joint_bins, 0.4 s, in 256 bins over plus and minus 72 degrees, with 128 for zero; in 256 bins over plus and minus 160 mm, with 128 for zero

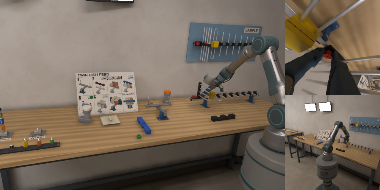R joints 29 31 103 55 30 -90, 643 -228 101, 56 15 -81, -28 96 -1, 26. Torso joints 164. Base. Camera -178 1232 631, 68 -66 -33, -68 -73 5

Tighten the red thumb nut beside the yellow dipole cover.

135 150 87 100 189 87 102 128 128 128 128
